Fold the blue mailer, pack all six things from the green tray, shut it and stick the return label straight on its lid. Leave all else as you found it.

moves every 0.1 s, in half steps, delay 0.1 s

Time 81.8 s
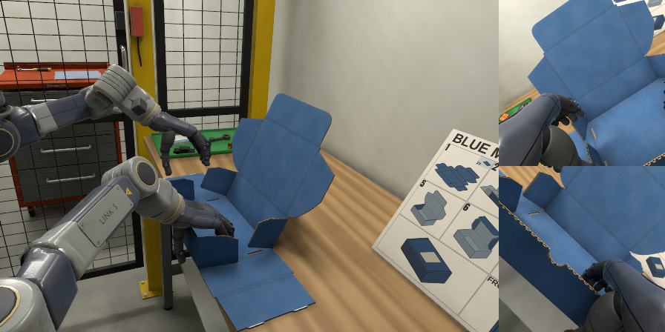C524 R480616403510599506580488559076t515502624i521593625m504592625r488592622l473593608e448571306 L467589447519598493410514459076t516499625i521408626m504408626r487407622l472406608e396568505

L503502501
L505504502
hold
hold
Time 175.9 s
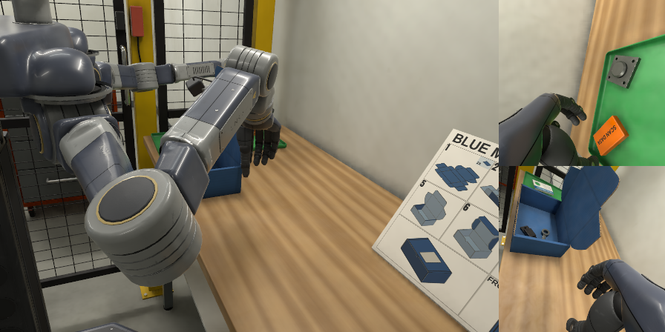C524 R503575421500600500520500598046t514517624i521578625m504577625r487577622l473580609e475553327 L513601597511591541403500525055t515488624i524418625m506418625r490460566l479461560e412560555

hold
hold
L500530500t500497500i500501500m500501500
L502562499500502500500t501492500i500503500m500503500r500500498l500500499
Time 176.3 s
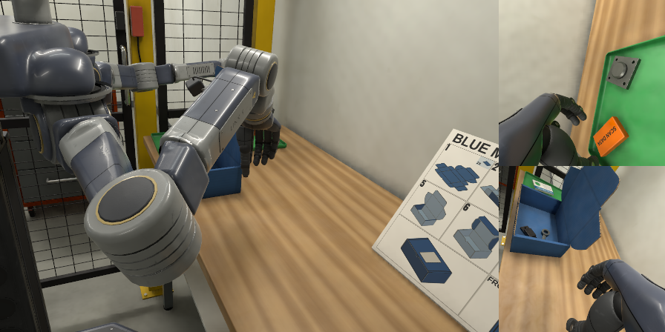C524 R502575421500600500520500598046t514517624i521578625m504577625r487577622l473580609e475553327 L513601597511591541403500525055t515488624i524418625m506418625r490460566l479461560e412560555

L501562497t500497500i500501500m500501500r500500499
L499540498t500493499i500504500m500504499r500500499e502514495
L497518497t500503500i500501500m500501500r500500501e502502499
Ll500500501e502500499
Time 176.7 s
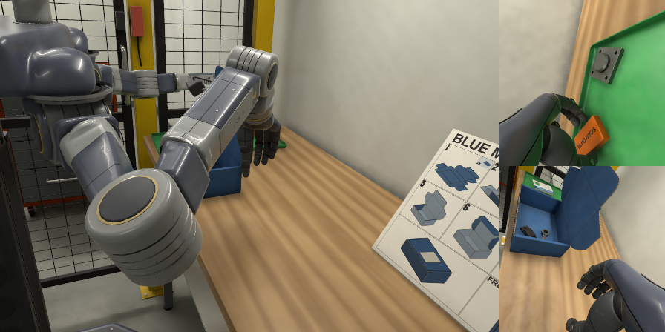C524 R503575421500600500520500598046t514517624i521578625m504577625r487577622l473580609e475553327 L514613597511591541403500526046t515482624i523421625m506421625r490460565l478461559e413565553

L497502499
Lt500496500i500504500m500504500
Lt500488500i500511500m500512500
Lt500499500i500502500m500502500l501500500
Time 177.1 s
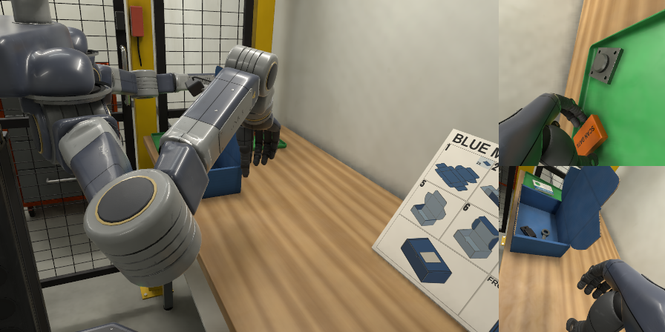C524 R502575420500600500520500598046t514517624i521578625m504577625r487577622l473580609e475553327 L514613597511591541404500526046t515483624i523422625m506423625r490460566l478461560e413565553

Lt500495500i500503500m500502500r500500499l501500499
Lt500491498i500503499m500503498r500500497l501500497
L497500499t501485497i500507499m500507498
Lr500500497l501500497
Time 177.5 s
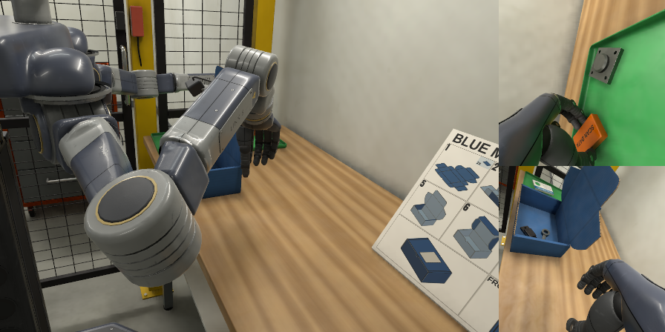C524 R502575420500600500520500598046t514517624i521578625m504577625r487577622l473580609e475553327 L514613597511591541404500526036t515478624i523426625m506427625r490460564l479461558e413565553

L497488499i500508499m500507498r500500497l501500497
L497474499
L497444499t500490498i499507499m500506499r500500497l500500498
L497426499t501493499i499506499m500502500r500500497l500500498
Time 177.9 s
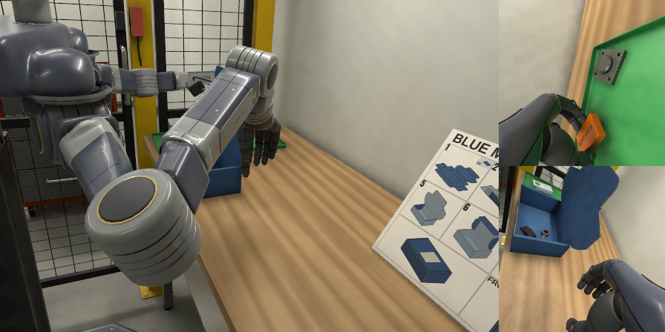C524 R503575421500600500520500598046t514517624i521578625m504577625r487577622l473580609e475553327 L513610597511591541404500526034t515477624i524427625m506429624r490460561l479461555e413564553

L499446498l500500498
Lr500499497l500499498
Lt501491499i499507499m500503500
hold
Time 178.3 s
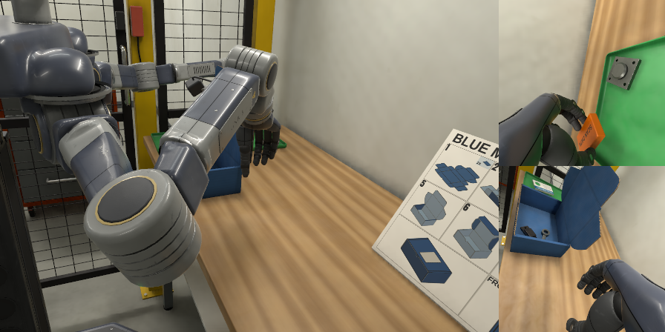C524 R502575420500600500520500598046t514517624i521578625m504577625r487577622l473580609e475553327 L514601597511591541403500526034t515477624i524427625m506429625r490460558l479460552e413559554

Lr500499499l500499499
hold
L495498498
Lr499498499l500499499
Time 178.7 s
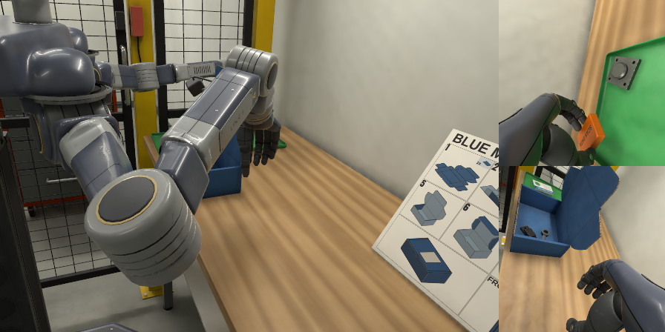C524 R502575421500600500520500598046t514517624i521578625m504577625r487577622l473580609e475553327 L514601597511591541404500526034t515477624i524427625m506430625r490459557l478459551e413560554

L496498500
hold
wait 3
Le505510496
Le509516495
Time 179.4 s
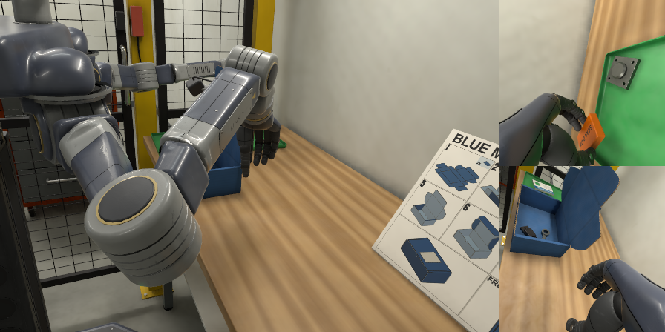C524 R502575421500600500520500598046t514517624i521578625m504577625r487577622l473580609e475553327 L513601597511591541404500526034t515477624i524427625m506430625r490457556l478458551e413560554

L490498491e499524496
L459490471494494502500e462526506
L426486451489488506500
L412482442488486507500t502490498i499508499
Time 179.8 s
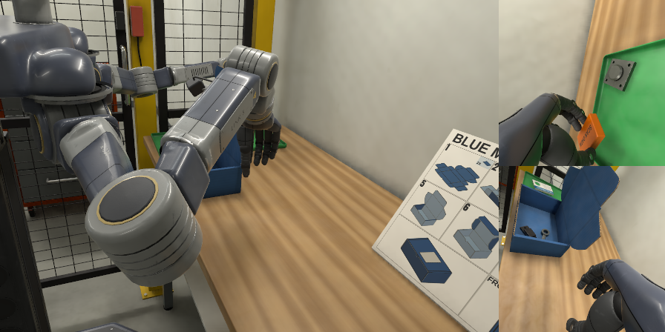C524 R503575421499600500520500598046t514517624i521578625m504577625r487577622l473580609e475553327 L510600594510591539403500525034t515477624i524427625m506430625r490457556l478458551e409564555

L410484438488488509500t502488498m500503499
L410486438488488509500t502487497i499509498m500504499e427502506
L412486437486486509500t502486497e430498503
L412486437486486509500e431500498
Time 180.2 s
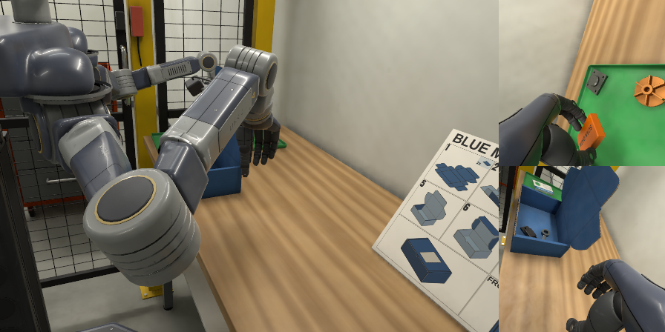C524 R502575421500600500520500598046t514517624i521578625m504577625r487577622l473580609e475553327 L490597581502595532401496515034t516477624i524427626m506430625r490457556l478458551e391567557

L410486438486488509500e436502494
L411486440486488509500e437502492
L411484440486486509500e438502489
L410486438486486509500e439500487
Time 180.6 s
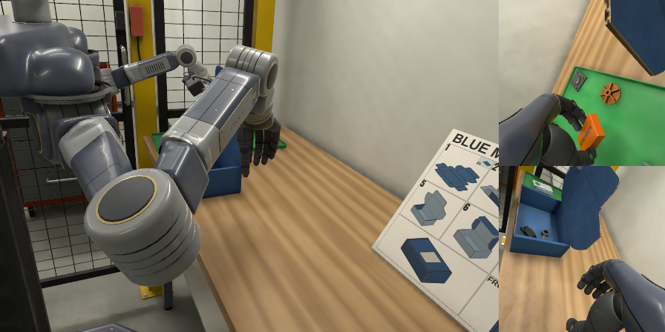C524 R502575421500600500520500598046t514517624i521578625m504577625r487577622l473580609e475553327 L469594566492597522401491505033t516477624i524427625m507430625r490457556l478458551e373568555

L412486437486488509500e440498484
L416486436486488508500e446498482
L426486434486488508500e455498483
L452488424486488509500e483490496
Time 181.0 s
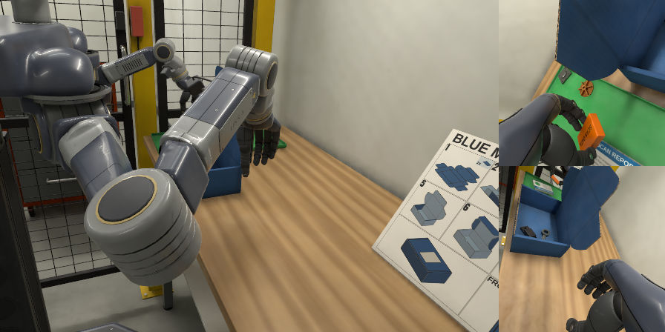C524 R502575421500600500520500598046t514517624i521578625m504577625r487577622l473580609e475553327 L452591554486598514401487497033t516477624i524427625m507430625r490457556l478458551e363568552

L481490415486488509500e508476510
L509492405486486509500e537460524
L526492400488488509500e563456532
L536492397498490505500e586458534
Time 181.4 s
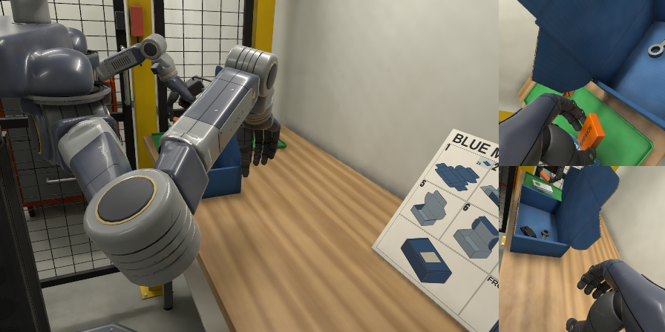C524 R502575421500600500520500598046t514517624i521578625m504577625r487577622l473580609e475553327 L447589536480598503403480489033t516477624i524427625m507430625r490457556l478458551e363564553

L539492395508492499500e608454530
L542492396519496493500e631438519
L544494396526498490500
L545492398530498489500e681412474
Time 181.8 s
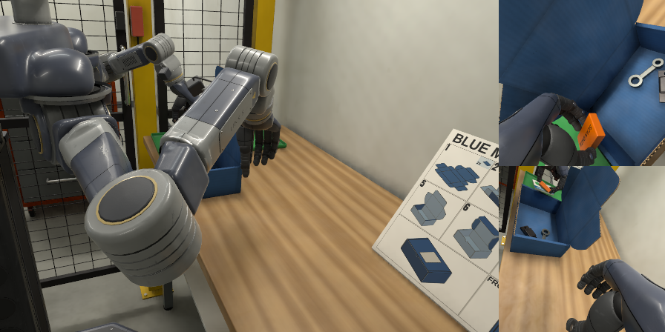C524 R502575421500600500520500598046t514517624i521578625m504577625r487577622l473580609e475553327 L455587514479598507403481483033t516477624i524427625m507430625r490457556l478458551e386552559

L545494398530498489500e681382440
L545494398528498489500e671378403
L542496403526498490500e652412382
L532518421521498492500e619462391
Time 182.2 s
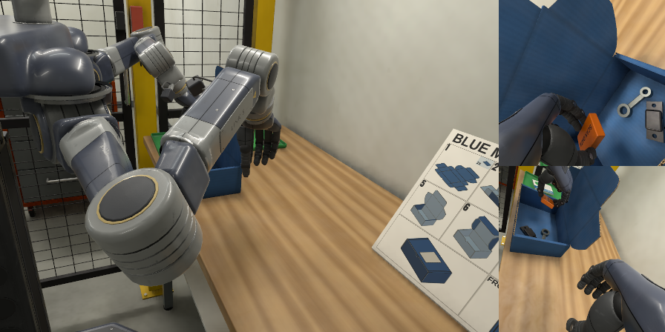C524 R503575421500600500520500598046t514517624i521578625m504577625r487577622l473580609e475553327 L466586493486595530403493478033t516477624i524427625m507430625r490457556l478458551e425529547

L522544445515498494500
L511572472507500495500
L502588493
L496576500e521540488
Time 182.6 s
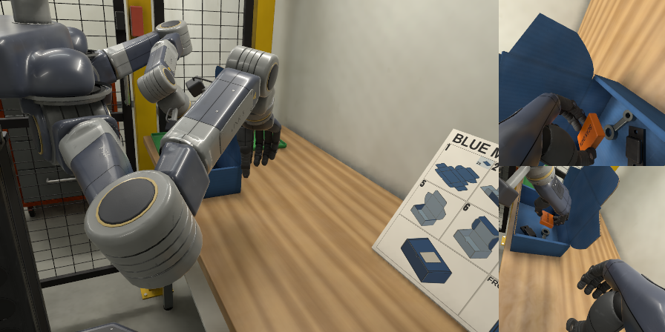C524 R503575420500600501520500598046t514517624i521578625m504577625r487577622l473580609e475553327 L472595480490591541403500476033t516477624i524427625m507430625r490457556l478458551e445527529

L496550500500500500500t501490498i499507499m500503499
L497526499t500497500i500502500m500501500
L498512501t500501500i500499500m500499500
Lt500502500i500498500m500498500
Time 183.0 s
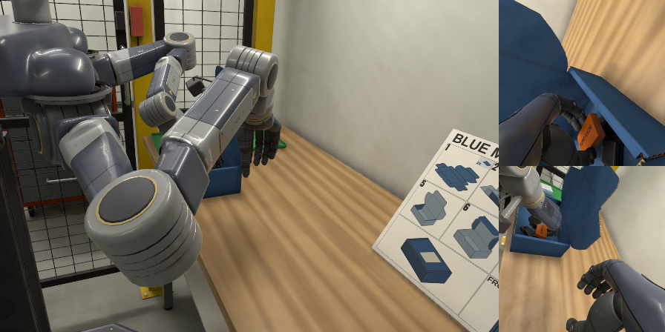C524 R503575420500600500520500598046t514517624i521578625m504577625r487577622l473580609e475553327 L472608480490591541403500476034t516477624i524426626m507429625r490457556l478458551e449534527

Lt500503500i500497500m500496500
Lt500504500i500496500m500495500
Lt500506500i500495500m500494500r500502504l500502504
Li500498500r500501504l500501503
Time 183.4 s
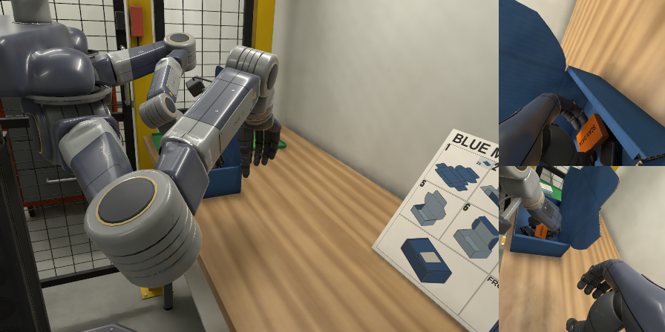C524 R503575420500600501520500598046t514517624i521578625m504577625r487577622l473580609e475553327 L472608480490591541403500476041t515480625i524423626m507426625r490457556l478458551e449534527

Lr500502507l501502506
Ll501501502
Lr500500504l501502503
Lr500500502l501501503
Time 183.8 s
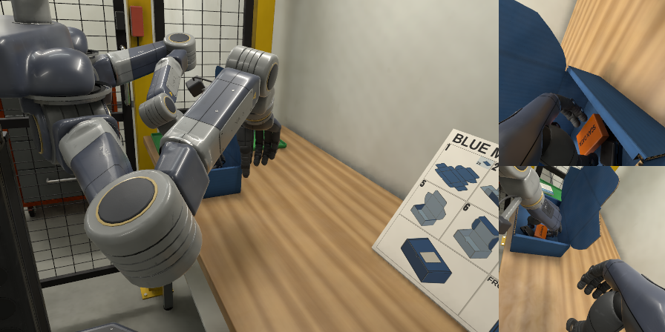C524 R503575420500600501520500598046t514517624i521578625m504577625r487577622l473580609e475553327 L472608480490591541403500476048t515485625i524421626m507422625r490459562l478460556e449534527

L497500503r500500502
Lr500500502
Ll500500501
Lr500500501
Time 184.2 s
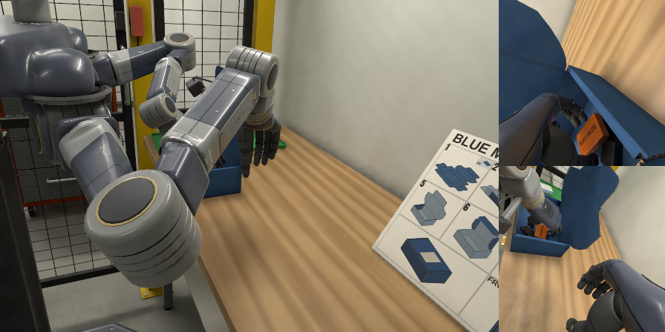C524 R503575420500600501520500598046t514517624i521578625m504577625r487577622l473580609e475553327 L472608481490591541403500476049t515485625i524421626m507422625r490459566l479461559e449534527

hold
L498474501
L498430501e481458507
L493410509498504501500t500501500i500499500m500498500
L484422521494510500500
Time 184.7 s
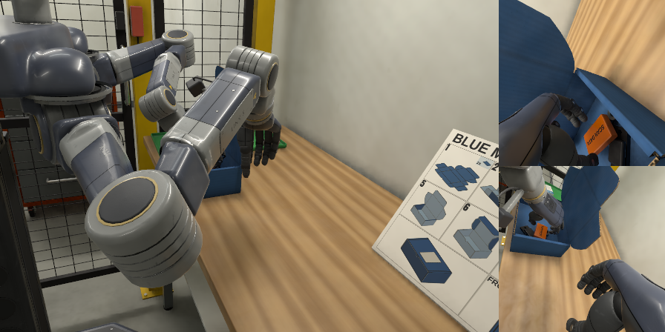C524 R503575420500600501520500598046t514517624i521578625m504577625r487577622l473580609e475553327 L472601481490591541403500476049t515485625i524421626m507422625r490459566l479461559e447530528

L477450541490518502500t500503500i500497500m500497500
L468478561484526504500e378524606
L463494572480530503500t500505500i500496500m500496500e343562615
L461496572479530501500e321590598
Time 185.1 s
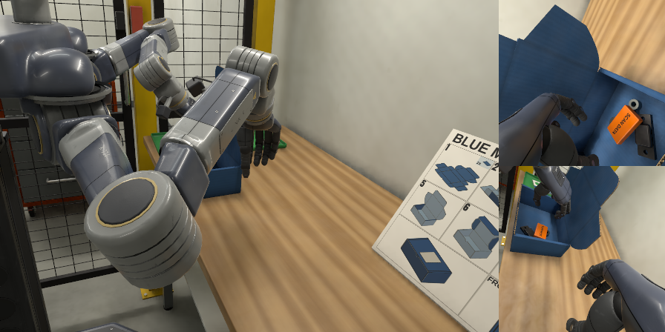C524 R503575420500600501520499598046t514517624i521578625m504577625r487577622l473580609e475553327 L468590489494593535401497489053t515487625i524419626m507419625r490459566l479461559e428527544

L463496572479530501500t500505500i500496500m500496500e307606567
L463496572480530503500
L464496574482532503500t500504500i500496500m500496500
L464496574482532503500
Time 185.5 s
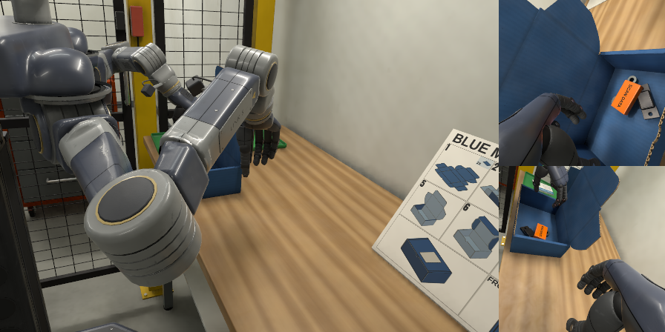C524 R502575421500600501520500598046t514517624i521578625m504577625r487577622l473580609e475553327 L460589504498598520401496513062t515492625i524415626m507415625r490459566l479461559e388547559

L463498576479532501500t500504500i500496500m500495500
L463498578479532501500i500497500
L464498580485534501500t500505500i500495500m500495500
L464500584497534497500e460530474
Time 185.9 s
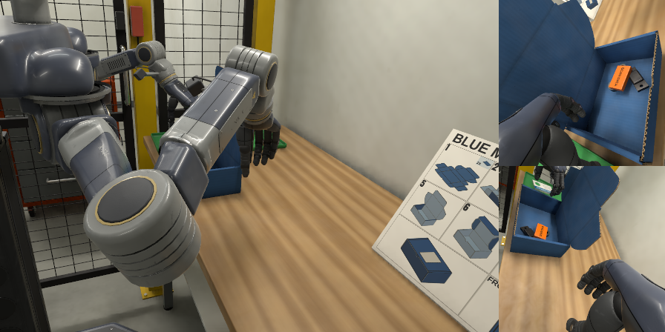C524 R502575421500600501520500598046t514517624i521578625m504577625r487577622l473580609e475553327 L453588520501600505407499536071t515496625i524410626m507410625r490459566l479461559e360563552

L463504589506534493500t500506500i500494500m500495500e471522479
L463508593512534491500e481518484
L468514596515536490500t500506500i500495500m500494500e492518490
L475528593515536490500i500497500e502518495
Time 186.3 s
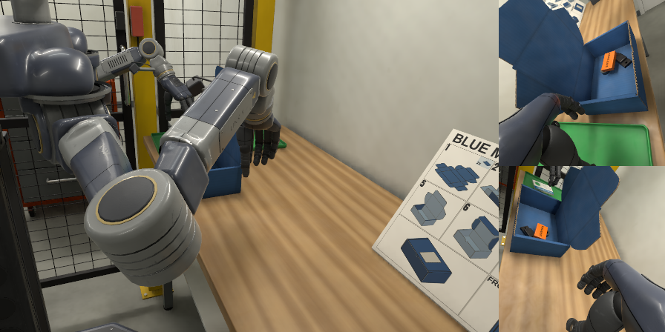C524 R502575421500600500520500598046t514517624i521578625m504577625r487577622l473580609e475553327 L445589539507600505419502559083t515502625i524404626m507405625r490459566l479461559e353569547

L485544589515534490500t500505500i500495500m500494500e510520498
L489556585515534490500e518520502
L493550567512528491500e519516504
L497526531507514495500
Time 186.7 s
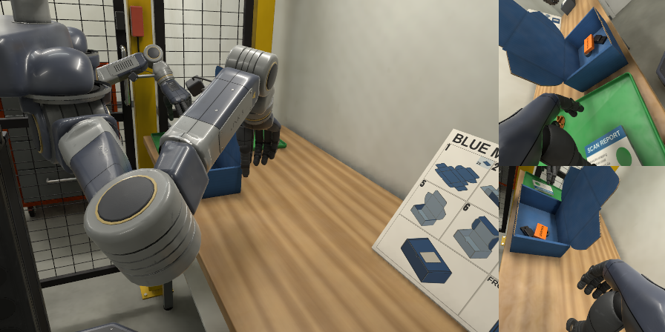C524 R502575421500600500520500598046t514517624i521578625m504577625r487577622l473580609e475553327 L442598559517598512437501578095t515508624i524398625m507398625r490459566l479461559e355574546

hold
hold
hold
hold
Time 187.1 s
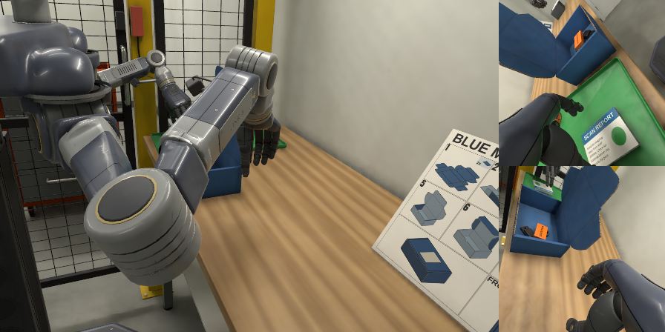C524 R502575421500600500520500598046t514517624i521578625m504577625r487577622l473580609e475553327 L442602564520597514442500582095t515508624i524398626m507398625r490459566l479461559e356575546

hold
L499498498
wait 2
L501530497
L502562499
L500560500
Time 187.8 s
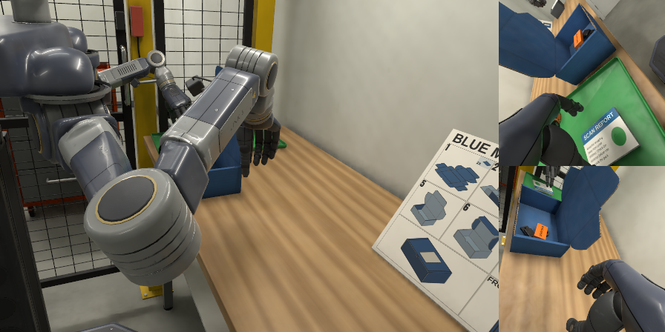C524 R502575421500600500520500598046t514517624i521578625m504577625r487577622l473580609e475553327 L442604563520597514442500582096t515508624i524398626m507398625r490459566l479461559e356576545

L498540501e499514492
L497520499
hold
hold
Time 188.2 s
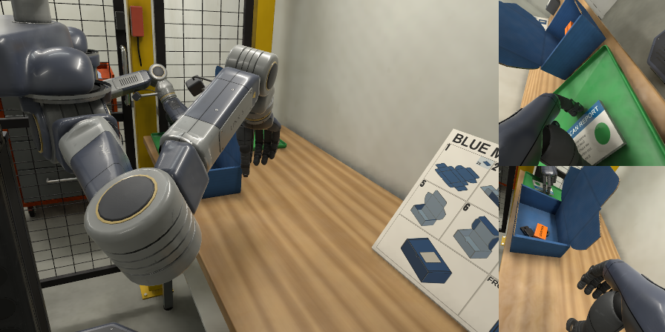C524 R502575421500600500520500598046t514517624i521578625m504577625r487577622l473580609e475553327 L442614564520597514442500581096t515508624i524398625m507398625r490459566l479461559e356581543

Lt500495500i500502500m499504500
Lt500487500i500510500m499512500
Li500510500
Lt500489500i500512500m500512500
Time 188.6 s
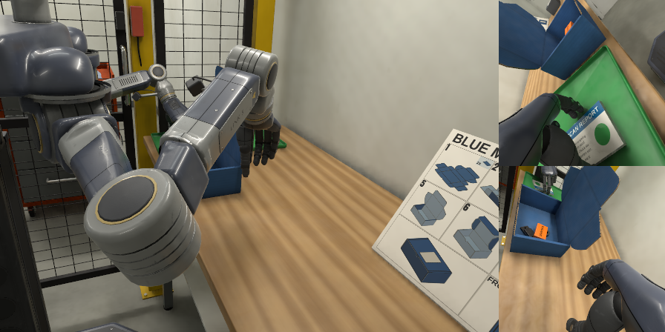C524 R502575421500600500520500598046t514517624i521578625m504577625r487577622l473580609e475553327 L442614563520597514442501582081t515500625i523401625m506405625r490459566l479461559e356581543

Lt500495500i500513500m500505500
Li500501500m501500500
Lt500491500i500500501m500502500r500500499
Lt500485500i500501501m500506500r500500497l501499498
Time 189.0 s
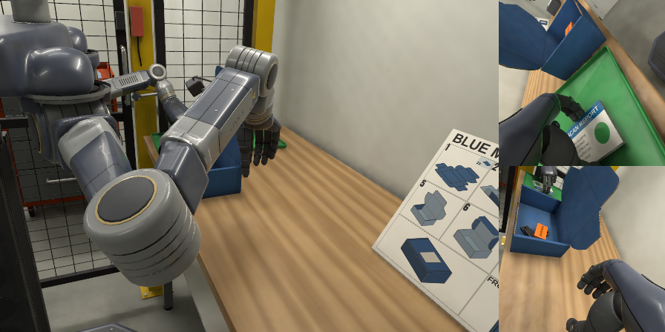C524 R502575420500600500520500598046t514517624i521578625m504577625r487577622l473580609e475553327 L442613563520597514442501582071t515495624i523409625m506409625r490459566l479461559e356581543

Lt501483499i500505501m500509499
L499492498t501485499r500500497l501500497
L499476498i500506500r500500497l501500497
L499448498t500486499i500509500m500508499
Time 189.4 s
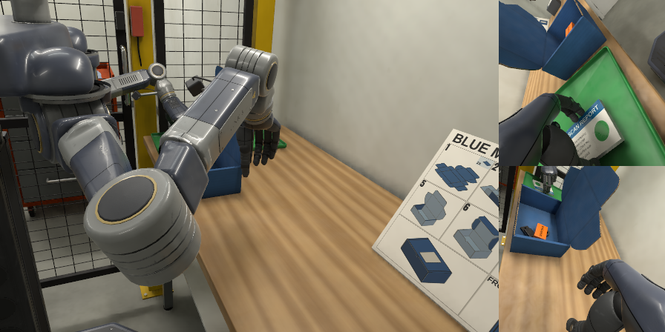C524 R502575421500600500520500598046t514517624i521578625m504577625r487577622l473580609e475553327 L442612564520597514442500581066t515491624i523407626m506412625r490459563l479461557e356581543

L499428498r500500497l500500498e503462520
L499448498l500500498
Lt501486499r500499497l500500498
L499498498
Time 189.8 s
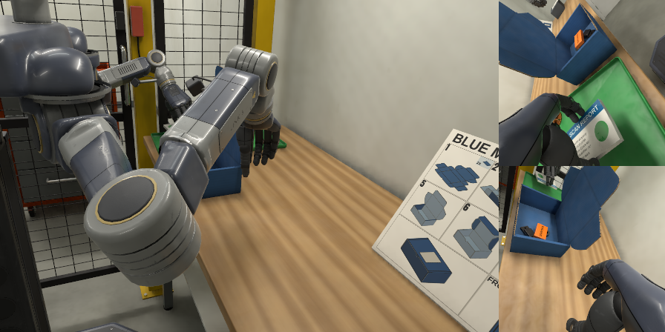C524 R502575421500600500520500598046t514517624i521578625m504577625r487577622l473580609e475553327 L442601564520597514442500582066t515491624i524408625m506412625r490460560l479461554e356575546

Lt502486499r500499497l500499498
L497494493498498501500
L499470464495486504500
L502448431490474508500r500499499l500499499
L507444412487468511500e485476501
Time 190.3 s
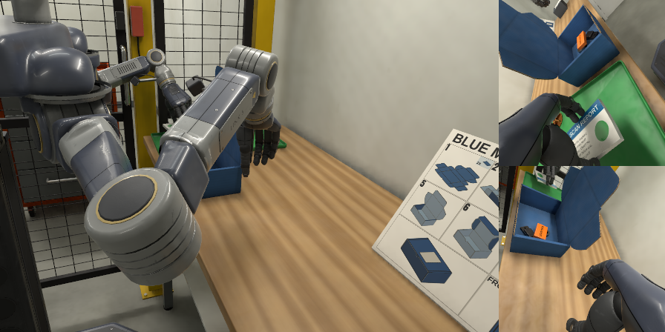C524 R502575421500600500520500598046t514517624i521578625m504577625r487577622l473580609e475553327 L442599560518597513439501579066t515491624i524408625m506412625r490459557l479460551e355574546

L514452407487466511500e489472506
L521470404487466511500e499476509
L528484404486466509500e513478512
L530492410486466509500e521478516
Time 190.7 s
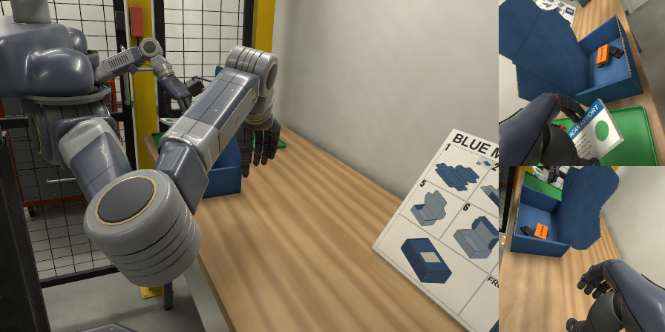C524 R502575420500600500520500598046t514517624i521578625m504577625r487577622l473580609e475553327 L445589541507599508421501561066t515491624i524408625m506412625r490458556l478459551e353569547

L527494419490464508500e522476517
L525494435499464503500e522470517
L520496450506464500500e522464517
L517496459508464499500e524456519
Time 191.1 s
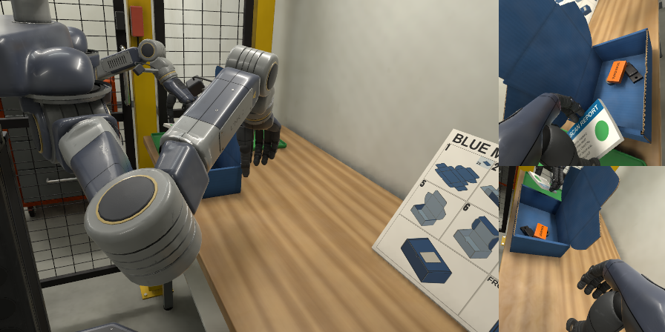C524 R502575421500600500520500598046t514517624i521578625m504577625r487577622l473580609e475553327 L451588523500600503408499538066t515491624i524408625m506412625r490458556l478459551e358563551

L516496464508462499500
L517496466510462498500
L519498465510464498500
L519498465510464498500
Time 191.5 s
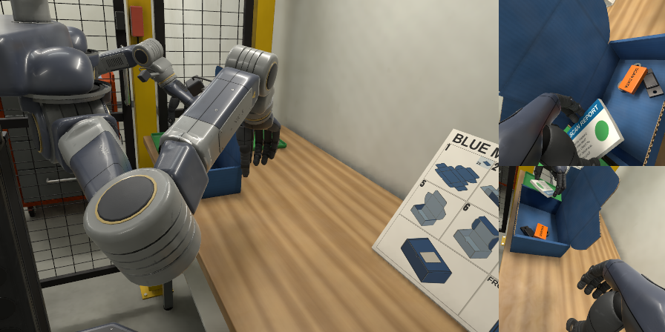C524 R502575421500600500520500598046t514517624i521578625m504577625r487577622l473580609e475553327 L455588515498599510401497511066t515491624i524408625m506412625r490458556l478459551e366552555

L517496466510462498500
L516496464511462500500
L517498466511464500500e634454492
L518502468510464498500e636480481
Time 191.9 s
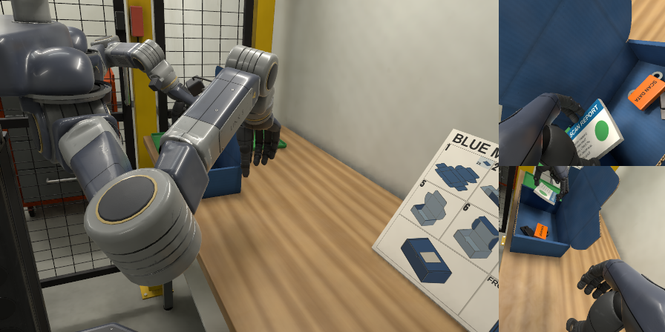C524 R502575421500600500520500598046t514517624i521578625m504577625r487577622l473580609e475553327 L459587508495598517401498484066t515491624i524408625m506412625r490458556l478459551e389539559

L515512471508466499500e622484471
L509540479506476500500e586486474
L504568488e551508483
L500588496e529534493
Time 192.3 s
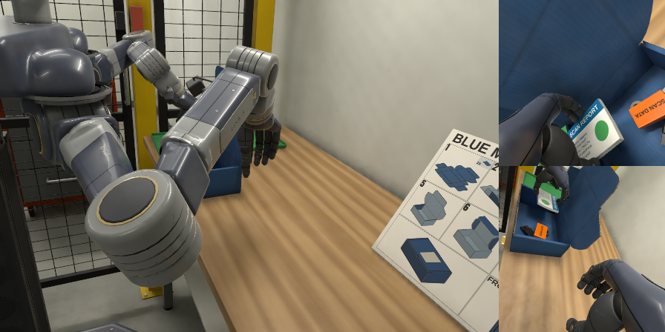C524 R503575420500600500520500598046t514517624i521578625m504577625r487577622l473580609e475553327 L463591502491597522408500461066t515491624i524408625m506412625r490458556l478459551e414535554

L497592499499500498500e522542496
L496576501
L497552499500500500500t501489500i500506501m500505500
L497528499t500496500i500502500m500502500
